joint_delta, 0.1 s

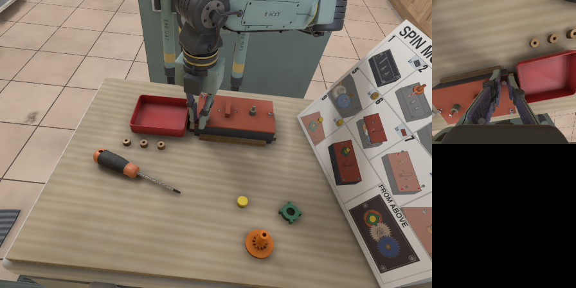R joints -73 106 68 118 65 101 139, 603 66 79, 0 0 -100, -17 -99 0, 14. Torso joints 562. Base. Camera 1032 135 516, -63 -3 -78, -14 99 7

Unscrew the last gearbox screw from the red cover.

R510480489502511519609500
